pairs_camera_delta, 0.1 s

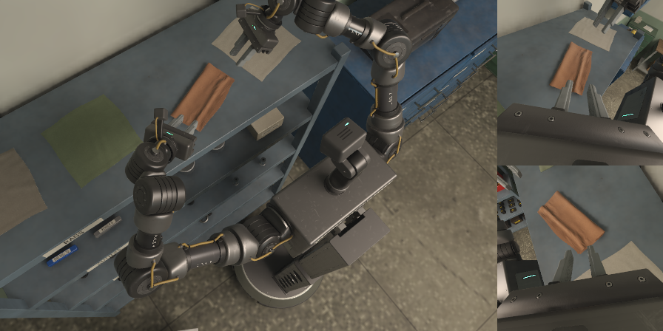R -29 -297 1090, -57 52 64, -45 -85 28, 28. L -157 -108 1010, 28 -51 81, 92 39 -7, 28. Camera 1009, 7 -35 -93

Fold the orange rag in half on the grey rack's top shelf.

R: position x=+1 y=-4 z=-2 rotation rx=+0.0 ry=+0.1 rz=-0.1 | L: position x=-2 y=+1 z=-4 rotation rx=-0.1 ry=+0.0 rz=-0.1
